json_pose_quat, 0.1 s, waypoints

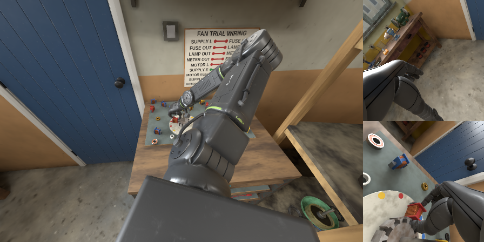R 251 -609 915, -1 -25 -97, 100 1 -1, 20, tips 13 17 104, 13 62 105, 5 37 56, -9 35 48, -19 34 44. L 504 262 1066, 0 0 -100, -100 0 0, 81, tips 13 10 103, 18 -89 104, 3 -90 105, -11 -90 102, -24 -88 86. Base. Head -75 43. Camera 73 -81 1406, 19 -71 -68, -97 -26 0
{"right": {"position": [0.251, -0.609, 0.915], "rotation": [0.088, 0.698, 0.704, -0.093], "gripper": 0.020, "thumb": [0.013, 0.017, 0.104], "index": [0.013, 0.062, 0.105], "middle": [0.005, 0.037, 0.056], "ring": [-0.009, 0.035, 0.048], "little": [-0.019, 0.034, 0.044]}, "left": {"position": [0.504, 0.262, 1.066], "rotation": [0.001, 0.707, -0.707, -0.001], "gripper": 0.081, "thumb": [0.013, 0.010, 0.103], "index": [0.018, -0.089, 0.104], "middle": [0.003, -0.090, 0.105], "ring": [-0.011, -0.090, 0.102], "little": [-0.024, -0.088, 0.086]}, "base": [0.000, 0.000, 0.000], "head": [-1.310, 0.751]}

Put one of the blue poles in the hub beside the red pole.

{"right": {"position": [0.255, -0.608, 0.925], "gripper": 0.019, "thumb": [0.013, 0.016, 0.104], "middle": [0.005, 0.036, 0.061], "ring": [-0.009, 0.034, 0.052], "little": [-0.018, 0.033, 0.048]}, "left": {"rotation": [0.000, 0.707, -0.707, 0.000]}, "base": [0.000, 0.000, 0.001], "head": [-1.294, 0.751]}
